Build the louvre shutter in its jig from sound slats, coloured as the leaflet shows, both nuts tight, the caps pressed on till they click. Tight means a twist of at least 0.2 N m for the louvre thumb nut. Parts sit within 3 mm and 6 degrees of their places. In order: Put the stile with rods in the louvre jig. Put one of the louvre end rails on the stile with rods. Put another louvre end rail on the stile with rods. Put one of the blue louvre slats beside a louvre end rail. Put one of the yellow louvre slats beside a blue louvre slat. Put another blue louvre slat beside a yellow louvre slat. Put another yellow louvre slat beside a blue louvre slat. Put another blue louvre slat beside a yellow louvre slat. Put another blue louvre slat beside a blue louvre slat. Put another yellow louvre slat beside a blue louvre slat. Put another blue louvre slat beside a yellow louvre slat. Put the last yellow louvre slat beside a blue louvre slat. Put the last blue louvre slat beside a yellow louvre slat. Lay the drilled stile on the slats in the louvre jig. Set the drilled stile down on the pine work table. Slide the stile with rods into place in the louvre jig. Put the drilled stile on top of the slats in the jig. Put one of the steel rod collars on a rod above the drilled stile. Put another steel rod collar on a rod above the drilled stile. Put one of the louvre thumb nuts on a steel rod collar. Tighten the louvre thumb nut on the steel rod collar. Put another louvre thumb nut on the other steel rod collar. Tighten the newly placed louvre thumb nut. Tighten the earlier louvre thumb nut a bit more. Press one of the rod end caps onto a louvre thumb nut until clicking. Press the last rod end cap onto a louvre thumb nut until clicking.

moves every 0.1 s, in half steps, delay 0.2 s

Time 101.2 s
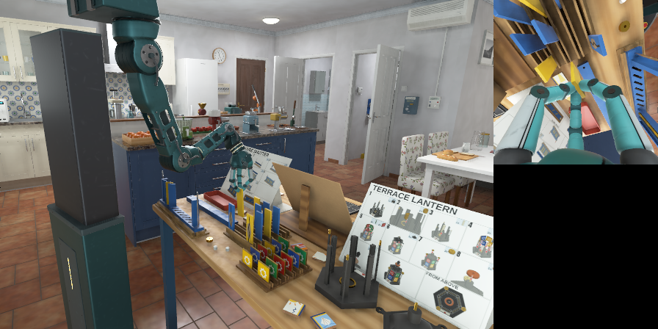C514 R492597546500600499404500527004t500491651i513507653m493504651e439556499

R398498542498474502500
R398500542498474504500
R398498542498474504500
R396498542498474504500
R396498544498474504500
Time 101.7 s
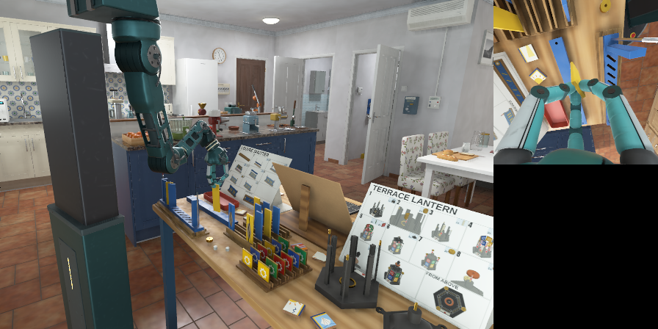C514 R464597557499600496400500503004t500491651i513507653m493504651e430558499

R396500542498474504500
R398500542498474502500
R398498542498474502500
R398498542498474504500
R405500539500476504500
